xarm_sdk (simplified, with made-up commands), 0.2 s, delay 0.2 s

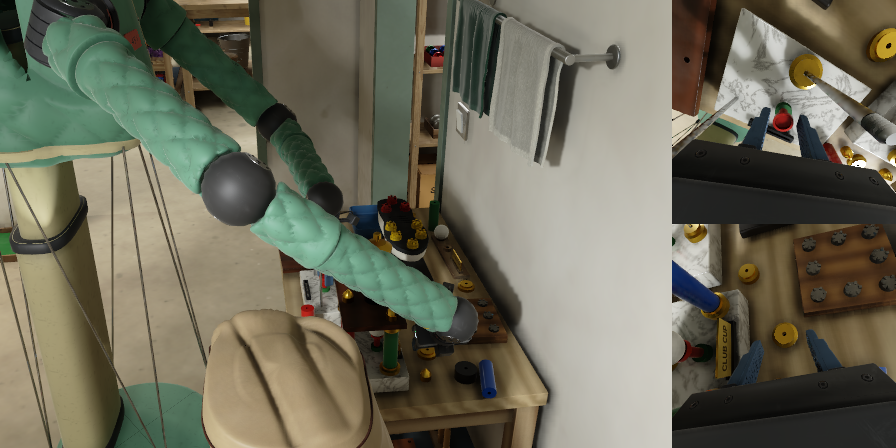R 808 -422 50, -6 64 -76, 99 10 1, 60. L 583 -180 80, 0 1 -100, 34 -94 -1, 38. Base. Camera 549 -1619 980, 4 88 -46, 100 -4 0
right.set_servo_cartesian([807.8, -421.5, 50.1, 179.5, -40.2, 96.2])
right.set_gripper_position(465)
left.set_servo_cartesian([583.1, -180.4, 80.4, -179.4, -0.1, 20.0])
left.set_gripper_position(295)
base.move(0.0, 0.0, 0.0)

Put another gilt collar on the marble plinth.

right.set_servo_cartesian([805.1, -411.2, 35.0, 180.4, -39.9, 96.2])
left.set_servo_cartesian([582.8, -180.7, 80.3, -179.4, -0.2, 20.0])
base.move(0.0, 0.1, 0.0)
